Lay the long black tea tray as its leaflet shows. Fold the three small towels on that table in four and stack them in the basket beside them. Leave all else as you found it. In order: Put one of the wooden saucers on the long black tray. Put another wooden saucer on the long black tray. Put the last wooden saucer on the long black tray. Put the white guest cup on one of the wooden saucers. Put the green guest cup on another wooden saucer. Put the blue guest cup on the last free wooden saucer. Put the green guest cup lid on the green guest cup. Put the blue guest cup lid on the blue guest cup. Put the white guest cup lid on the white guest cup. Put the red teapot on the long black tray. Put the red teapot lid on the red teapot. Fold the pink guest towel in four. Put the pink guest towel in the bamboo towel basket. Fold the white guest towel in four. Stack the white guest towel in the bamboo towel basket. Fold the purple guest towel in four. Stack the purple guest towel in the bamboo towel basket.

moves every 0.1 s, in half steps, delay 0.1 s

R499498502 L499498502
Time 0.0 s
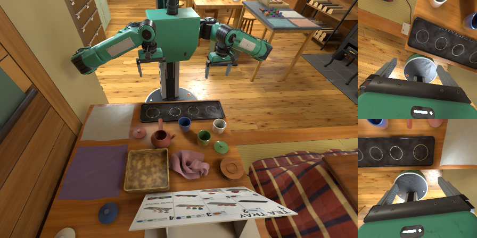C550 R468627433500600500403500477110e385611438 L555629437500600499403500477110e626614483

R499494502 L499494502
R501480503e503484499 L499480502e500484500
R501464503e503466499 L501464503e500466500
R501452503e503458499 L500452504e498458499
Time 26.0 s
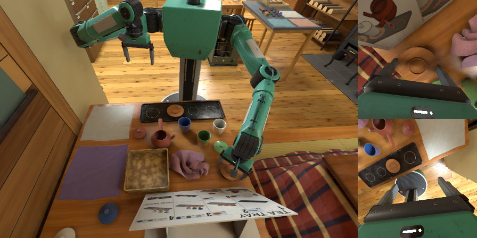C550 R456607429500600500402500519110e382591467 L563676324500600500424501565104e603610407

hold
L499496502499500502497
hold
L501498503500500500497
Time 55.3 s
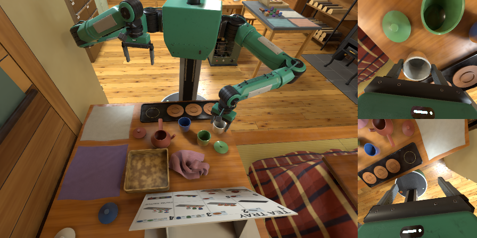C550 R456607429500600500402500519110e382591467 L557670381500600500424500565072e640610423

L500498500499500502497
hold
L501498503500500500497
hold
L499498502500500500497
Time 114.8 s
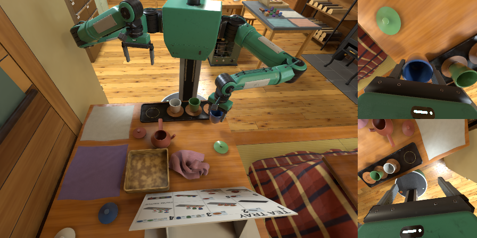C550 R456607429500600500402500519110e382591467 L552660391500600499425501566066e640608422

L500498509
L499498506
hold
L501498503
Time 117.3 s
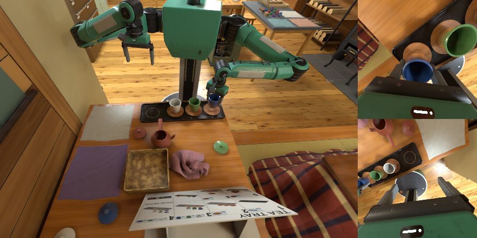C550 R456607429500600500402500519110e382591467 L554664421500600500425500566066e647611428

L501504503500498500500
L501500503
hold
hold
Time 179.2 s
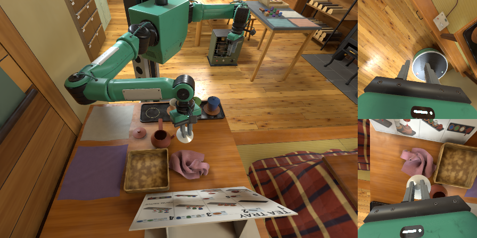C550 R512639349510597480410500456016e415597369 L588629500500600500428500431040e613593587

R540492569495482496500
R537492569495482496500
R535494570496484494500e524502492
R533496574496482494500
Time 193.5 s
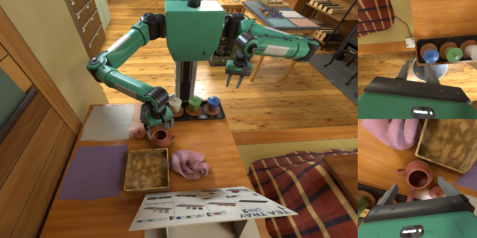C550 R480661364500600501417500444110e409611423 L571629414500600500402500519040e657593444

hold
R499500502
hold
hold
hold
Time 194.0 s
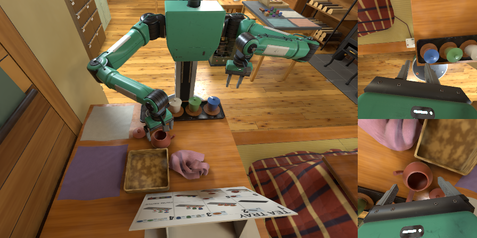C550 R480662364500600500417500444110e409612423 L571629414500600500402500519040e657593444

R499502502
R499506502
R499508502498498499500
R502508501
R499508502
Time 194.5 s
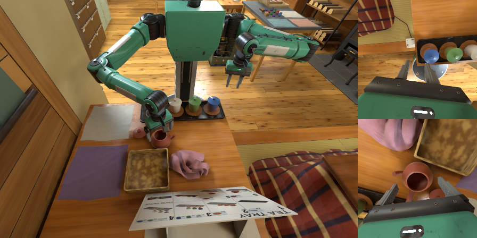C550 R480664364500600500417500443110e409613423 L571629414500600500402500519040e657593444

R499508502
R499508502
R499508502
R499508502
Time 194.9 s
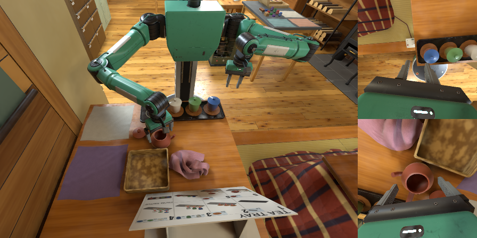C550 R480666364500600500418500443110e409613423 L571629414500600500402500519040e657593444

R499508502
R501510503
R501510503
R499510502
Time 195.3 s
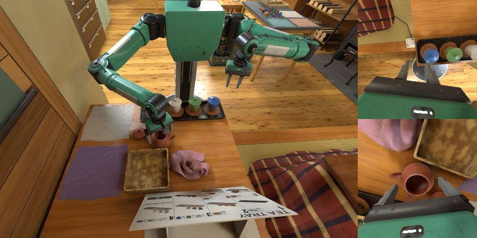C550 R480669364500600500417500443110e409615424 L571629414500600500402500519040e657593444

R499508502
R501508503
R502508501
R500508500
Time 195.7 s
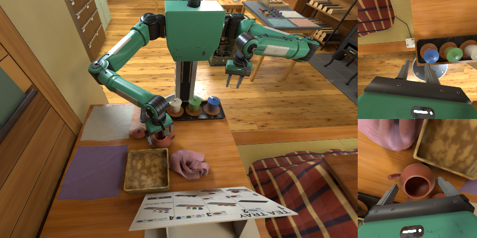C550 R480671364500600500417500444110e409615424 L571629414500600500402500519040e657593444

R499508502
R499510502
R499510502
R501508503
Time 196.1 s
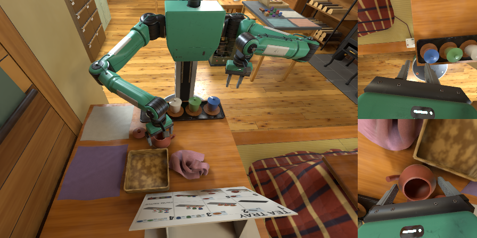C550 R480673364500600500417500444110e409616424 L571629414500600500402500519040e657593444

R501508503
R501508503
R499510502
R500510500
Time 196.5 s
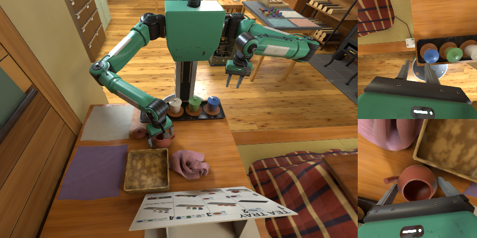C550 R480676364500600500418500443110e409617424 L571629414500600500402500519040e657593444

R500508500
R501504503
R501504503
hold
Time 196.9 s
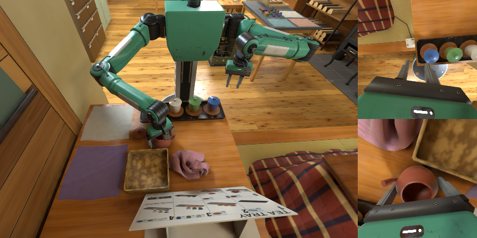C550 R480678364500600500418500443110e410618424 L571629414500600500402500519040e657593444

hold
hold
R499498502499500502492
hold
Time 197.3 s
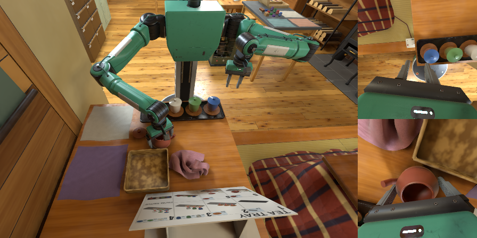C550 R480678364500600500418500443106e410618424 L571629414500600500402500519040e657593444

R500496500500500500492
R500496500500500500492
hold
R501496503
R501496503500500500492
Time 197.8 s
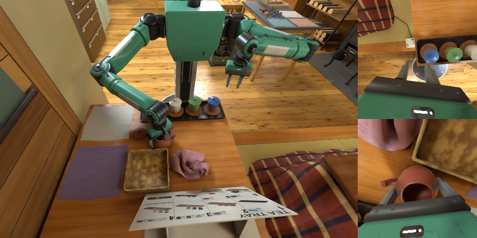C550 R480678364500600500418499443100e410618424 L571629414500600500402500519040e657593444

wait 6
R501492503
R501488503
R499484502
R499480502
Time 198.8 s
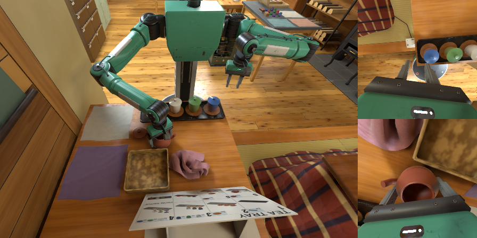C550 R480676364500600500418499443100e410617424 L571629414500600500402500519040e657593444

R499474502
R501474503
R501474503
R501476503
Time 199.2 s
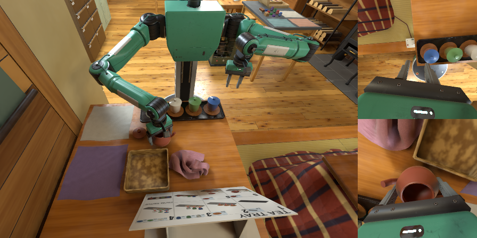C550 R480672364500600500418499443100e409615424 L571629414500600500402500519040e657593444

R498476504
R497476505
R497476505
R494478508
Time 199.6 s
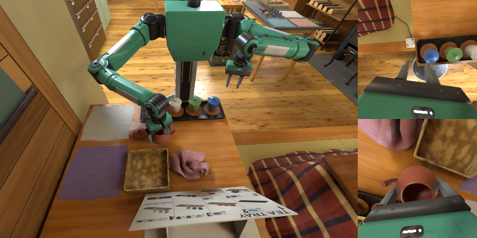C550 R480667364500600499418499443100e409614424 L571629414500600500402500519040e657593444

R491480513
R488482516
R487486518
R486492520
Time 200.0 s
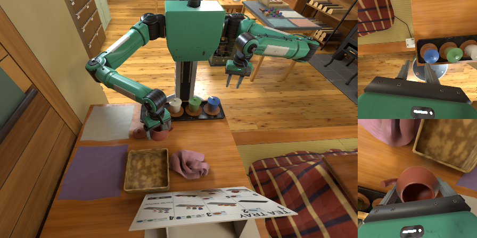C550 R477664367500600499417499444100e405612425 L571629414500600500402500519040e657593444

R486494520
R489494519
R491496513
hold
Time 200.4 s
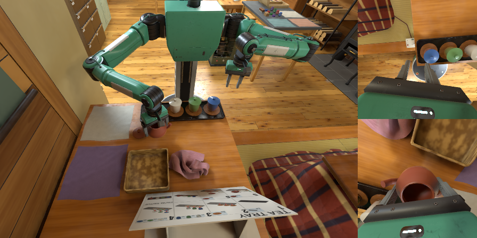C550 R474664370500600499417499444100e402612428 L571629414500600500402500519040e657593444

R500496504
hold
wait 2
R498498508
R497498516
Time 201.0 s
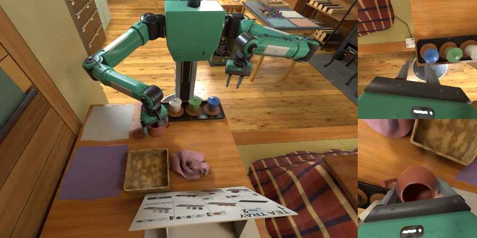C550 R474664371500600500417499444100e402612428 L571629414500600500402500519040e657593444

R493498528
R490496538
R490498544501500498500
R491498547
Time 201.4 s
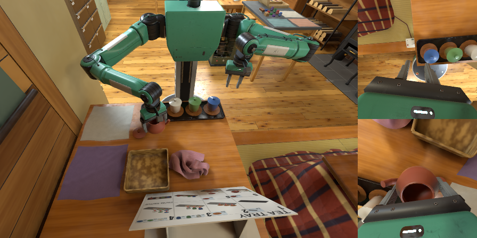C550 R472664378500600499417500444100e397612432 L571629414500600500402500519040e657593444

R491498547
R489496546
R491498547
R491498547
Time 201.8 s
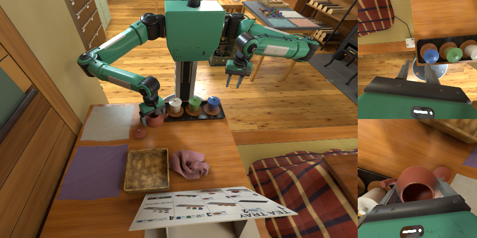C550 R470664388500600499417500444100e391612437 L571629414500600500402500519040e657593444

R491498547
R489498546
R489498546
R491498547
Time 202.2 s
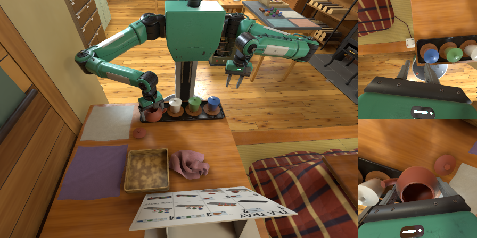C550 R468664398500600499418500443100e386612443 L571629414500600500402500519040e657593444

R491498547
R491498547
R491500545
R492506543
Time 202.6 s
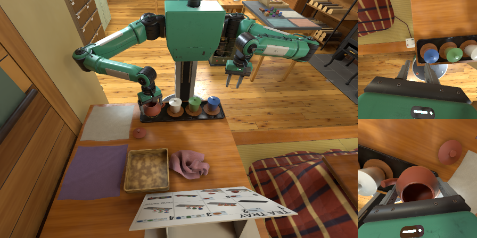C550 R465664408501600500418500443100e382611448 L571629414500600500402500519040e657593444

R493512532
R496514522
R497516514
R499520511
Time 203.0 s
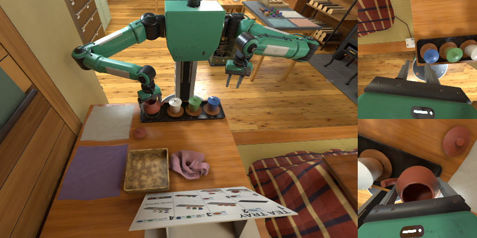C550 R464668413500600500417500443100e380612451 L571629414500600500402500519040e657593444

R501520507
R501514507
R502508505
R500504504
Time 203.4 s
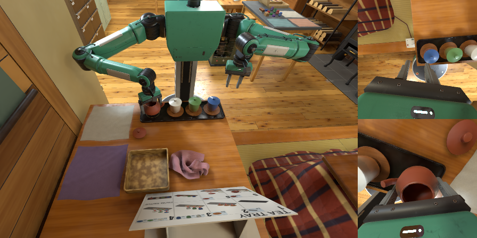C550 R464672414501600500418500443100e380614452 L571629414500600500402500519040e657593444

hold
R501498503
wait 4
R502498501
hold
hold
R499498502
